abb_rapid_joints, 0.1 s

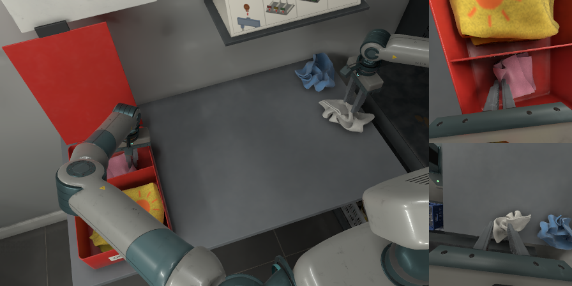R joints 87 52 -98 95 -93 79 -48, 626 -358 152, 0 0 -100, 100 1 0, 39. L joints 83 38 -112 65 -93 68 -149, 714 418 41, 0 18 -98, -1 98 18, 8. Torso joints 744. Base. Camera 2 270 1126, 54 -12 -83, -30 -95 -6
T_ROB_R: MoveAbsJ [86.5,52.4,-98.1,94.9,-93.2,79.1,-47.5], vmax, fine, tool0;
T_ROB_R: g_MoveTo 38.8;
T_ROB_L: MoveAbsJ [83.1,37.9,-112.2,64.8,-93.4,68.4,-148.8], vmax, fine, tool0;
T_ROB_L: g_MoveTo 8.3;
Set_torso [744.3];
Set_base [0.0,0.0,0.0];

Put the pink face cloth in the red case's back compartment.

T_ROB_L: MoveAbsJ [82.8,37.8,-112.1,64.5,-93.2,68.2,-149.1], vmax, fine, tool0;
T_ROB_L: g_MoveTo 4.4;
Set_base [0.2,-0.1,0.0];
